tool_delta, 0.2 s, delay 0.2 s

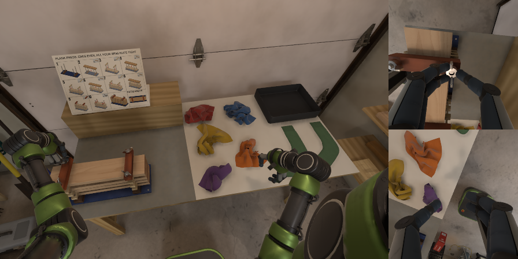R 302 725 343, -3 99 14, 58 13 -80, 46, tips 0 -32 145, 12 31 146, -12 31 147. L -586 756 422, 0 100 0, -17 0 99, 9, tips 0 13 144, 12 -14 146, -12 -12 146. Base. Camera 977, 0 79 61, 100 0 0

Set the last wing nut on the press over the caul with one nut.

R500500500500500500499t500501500i500500500m500500500 L499501504500500558491t500485493i500518492m500514494 B500500500
